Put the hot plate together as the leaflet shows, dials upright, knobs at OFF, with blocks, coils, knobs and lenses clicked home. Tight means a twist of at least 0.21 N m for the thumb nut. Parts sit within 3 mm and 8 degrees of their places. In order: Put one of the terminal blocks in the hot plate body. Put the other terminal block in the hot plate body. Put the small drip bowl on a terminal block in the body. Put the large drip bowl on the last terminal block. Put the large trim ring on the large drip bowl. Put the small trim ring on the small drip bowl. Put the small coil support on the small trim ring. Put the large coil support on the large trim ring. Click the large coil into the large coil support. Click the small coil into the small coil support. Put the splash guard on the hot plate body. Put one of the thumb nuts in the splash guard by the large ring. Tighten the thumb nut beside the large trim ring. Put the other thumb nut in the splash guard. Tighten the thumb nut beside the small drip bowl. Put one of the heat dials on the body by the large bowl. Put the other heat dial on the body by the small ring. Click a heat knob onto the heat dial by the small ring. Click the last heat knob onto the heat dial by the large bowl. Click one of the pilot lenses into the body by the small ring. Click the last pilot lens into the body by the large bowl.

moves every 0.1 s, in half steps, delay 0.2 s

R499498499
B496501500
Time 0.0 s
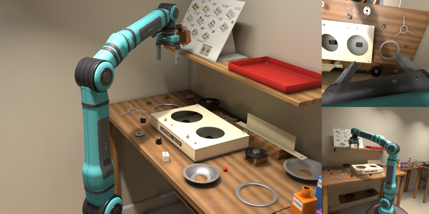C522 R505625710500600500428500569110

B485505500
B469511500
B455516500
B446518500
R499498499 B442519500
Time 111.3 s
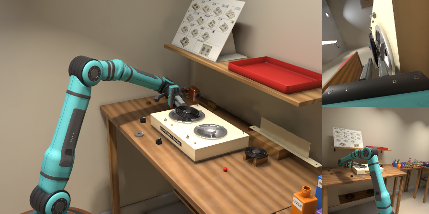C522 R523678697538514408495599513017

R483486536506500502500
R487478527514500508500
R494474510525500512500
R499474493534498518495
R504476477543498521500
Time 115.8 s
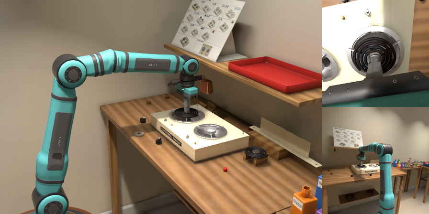C522 R528681686500600500448500585000

hold
R497494498
hold
hold
hold
R504482498505496499500
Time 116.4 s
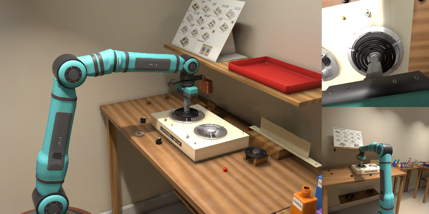C522 R528680686500600500448500585000

R511468493511492497500
R529464487522482495500
R545470481531476491500
R556484480539470488500
R564494479542468486513
R568500482542466482500
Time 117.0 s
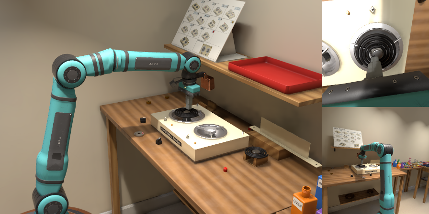C522 R532676684502599511441493580000

R570504483543466481525
R573506487542466479500
R577508488543466479519
R579510492542468478500
R582510494542468476521
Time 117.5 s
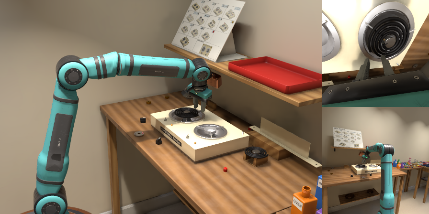C522 R544677681507593536425481563033

R589514497540468476500
R598518501540468477527
R613524506537466479500
R625528511531464480515
R630530515521462482500
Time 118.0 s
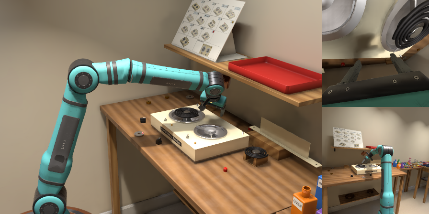C522 R560679680508579561410479539095

R624530520511462482500
R605532517499460480500
R582536511490458480500
R559540502481458478500
R542542494476458480500
